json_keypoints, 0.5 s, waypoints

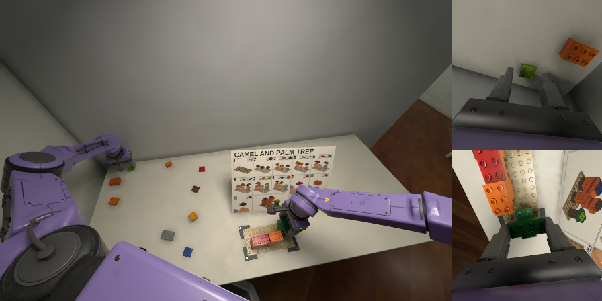R 409 -115 853, 0 0 -100, 86 51 0, 63. L 433 687 803, 13 11 -98, -66 75 0, 48. Base. Camera 123 28 1536, 61 23 -76, 35 -93 0
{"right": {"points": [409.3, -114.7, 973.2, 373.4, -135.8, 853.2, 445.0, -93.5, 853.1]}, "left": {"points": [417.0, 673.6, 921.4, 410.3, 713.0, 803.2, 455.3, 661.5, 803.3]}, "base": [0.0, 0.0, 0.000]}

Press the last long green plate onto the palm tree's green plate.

{"right": {"points": [409.1, -114.6, 966.5, 377.7, -133.0, 846.5, 440.5, -96.0, 846.5]}, "left": {"points": [424.6, 683.7, 908.2, 418.5, 723.0, 790.0, 462.8, 671.0, 790.1]}}
